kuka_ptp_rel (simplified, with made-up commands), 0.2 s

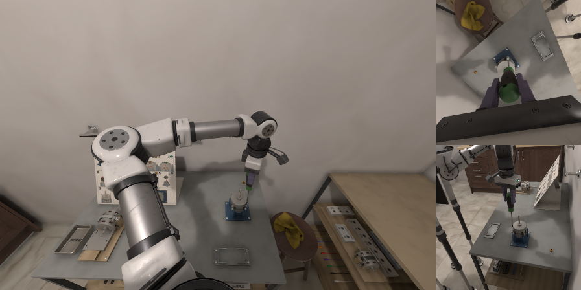R joints -28 110 82 116 68 88 -143, 592 -233 289, -1 0 -100, -81 59 1, 33. Torso joints 665. Base. Camera 255 -20 713, 79 -19 -58, -23 -97 0

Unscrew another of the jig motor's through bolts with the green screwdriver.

PTP_REL {A1 0.19, A2 -3.19, A3 -2.31, A4 0.38, A5 1.88, A6 3.42, A7 23.30}
GRIP(23.7)
